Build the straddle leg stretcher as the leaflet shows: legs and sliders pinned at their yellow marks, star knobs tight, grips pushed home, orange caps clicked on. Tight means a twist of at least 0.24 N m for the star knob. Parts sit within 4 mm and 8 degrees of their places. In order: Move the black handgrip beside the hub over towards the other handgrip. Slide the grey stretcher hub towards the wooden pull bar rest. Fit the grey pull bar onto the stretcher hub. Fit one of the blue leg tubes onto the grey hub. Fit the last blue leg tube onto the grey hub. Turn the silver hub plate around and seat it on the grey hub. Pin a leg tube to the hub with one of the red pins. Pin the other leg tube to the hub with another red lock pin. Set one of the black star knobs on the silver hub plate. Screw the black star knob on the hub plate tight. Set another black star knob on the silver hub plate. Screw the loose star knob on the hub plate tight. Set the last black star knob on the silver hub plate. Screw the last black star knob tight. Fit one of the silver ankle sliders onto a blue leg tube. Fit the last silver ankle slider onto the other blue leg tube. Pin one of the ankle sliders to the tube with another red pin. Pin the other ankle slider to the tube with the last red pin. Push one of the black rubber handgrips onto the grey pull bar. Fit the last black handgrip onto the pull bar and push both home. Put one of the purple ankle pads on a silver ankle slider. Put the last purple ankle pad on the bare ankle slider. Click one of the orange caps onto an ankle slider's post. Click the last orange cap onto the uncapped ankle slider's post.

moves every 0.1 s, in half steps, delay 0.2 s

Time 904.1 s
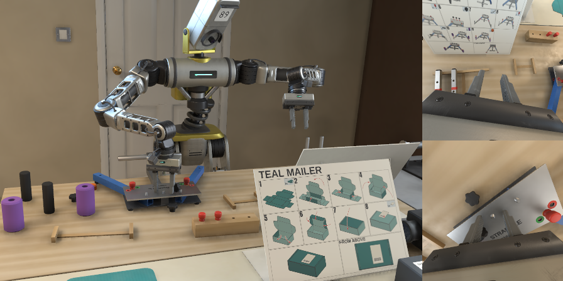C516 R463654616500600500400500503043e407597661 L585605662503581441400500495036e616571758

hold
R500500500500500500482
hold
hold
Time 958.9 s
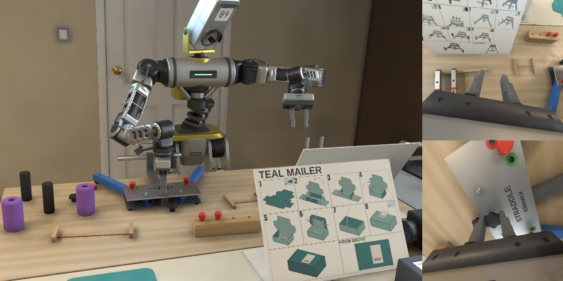C516 R463654616502600500499500600029e420618671 L585605662503581441400500495036e616571758

hold
R501500497500500500514
hold
hold
hold
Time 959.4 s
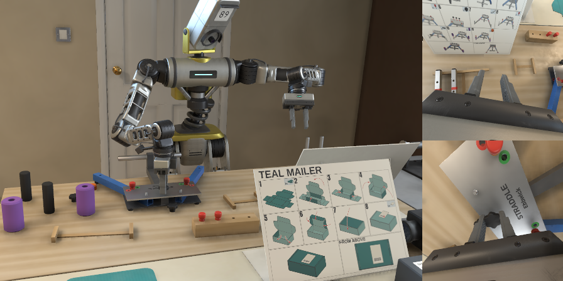C516 R463653616502600500504500600037e421619671 L585605662503581441400500495036e616571758

R501500502500474500500
R501500502500430500500
R500500500500398500500e474476486
R498500501500390500500
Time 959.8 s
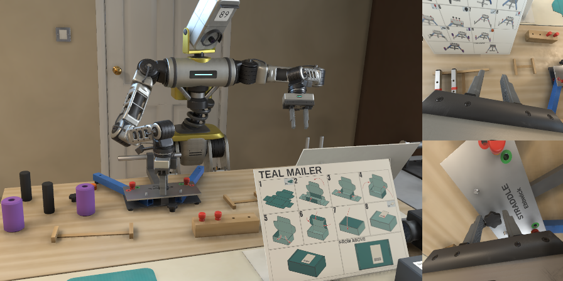C516 R464654616502600501490500599043e419617670 L585605662503581441400500495036e616571758

R498498501502388499500
R501498502502388499500
R500500500501388497500
R498500501500388500500
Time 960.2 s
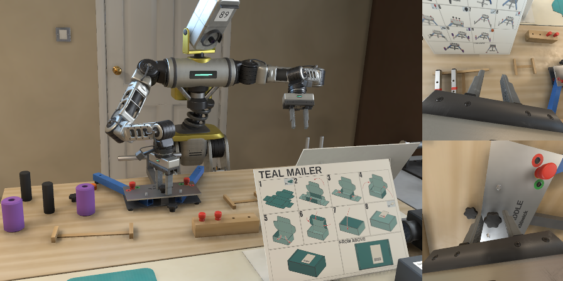C516 R463653616501600502420499560043e415612667 L585605662503581441400501495036e616571758

R500500500500390500500
R501500502502390499500
R500500500502388499500
R500498500499388498500
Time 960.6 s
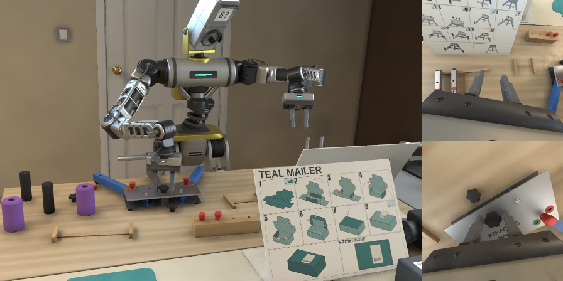C516 R463653616500600502400500491043e413609665 L585605662503581441400501495036e616571758

R498500501499388498500
R500500500499388498500
R500500500500388500500
R500500500500390500500e490478492
